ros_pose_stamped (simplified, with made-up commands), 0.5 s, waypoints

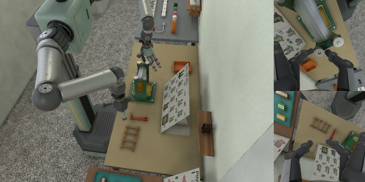R 392 -369 327, 0 0 -100, -46 89 0, 36, tips 0 -28 145, 23 102 129, 0 26 147, -23 102 129. L 462 121 252, 0 0 -100, -81 59 0, 31, tips 0 25 145, 23 -102 129, 0 -23 147, -23 -101 131. Base. Camera 606 -939 1277, -13 61 -78, 99 16 -5
right_pose: {position: {x: 0.3922, y: -0.3691, z: 0.3266}, orientation: {x: 0.237, y: -0.971, z: 0.001, w: 0.000}}
right_gripper: {position: 0.0360}
right_thumb: {thumb_x: 0.0000, thumb_y: -0.0277, thumb_z: 0.1451}
right_index: {index_x: 0.0230, index_y: 0.1024, index_z: 0.1293}
right_middle: {middle_x: 0.0000, middle_y: 0.0260, middle_z: 0.1469}
right_ring: {ring_x: -0.0230, ring_y: 0.1024, ring_z: 0.1293}
left_pose: {position: {x: 0.4617, y: 0.1207, z: 0.2524}, orientation: {x: -0.452, y: 0.892, z: -0.002, w: 0.000}}
left_gripper: {position: 0.0308}
left_thumb: {thumb_x: 0.0000, thumb_y: 0.0251, thumb_z: 0.1447}
left_index: {index_x: 0.0230, index_y: -0.1025, index_z: 0.1293}
left_middle: {middle_x: 0.0000, middle_y: -0.0234, middle_z: 0.1467}
left_ring: {ring_x: -0.0230, ring_y: -0.1006, ring_z: 0.1310}
base: {forward: 0.0000, left: 0.0000, turn_left: 0.000}

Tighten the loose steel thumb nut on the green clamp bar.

right_pose: {position: {x: 0.3923, y: -0.3690, z: 0.3264}, orientation: {x: 0.237, y: -0.971, z: 0.002, w: 0.000}}
right_thumb: {thumb_x: 0.0000, thumb_y: -0.0278, thumb_z: 0.1445}
right_index: {index_x: 0.0230, index_y: 0.1024, index_z: 0.1294}
right_middle: {middle_x: 0.0000, middle_y: 0.0260, middle_z: 0.1463}
right_ring: {ring_x: -0.0230, ring_y: 0.1023, ring_z: 0.1296}
left_pose: {position: {x: 0.4618, y: 0.1205, z: 0.2528}, orientation: {x: -0.651, y: 0.759, z: 0.000, w: 0.001}}
left_gripper: {position: 0.0309}
left_thumb: {thumb_x: 0.0000, thumb_y: 0.0244, thumb_z: 0.1449}
left_index: {index_x: 0.0230, index_y: -0.1021, index_z: 0.1296}
left_middle: {middle_x: 0.0000, middle_y: -0.0233, middle_z: 0.1467}
left_ring: {ring_x: -0.0230, ring_y: -0.1035, ring_z: 0.1281}
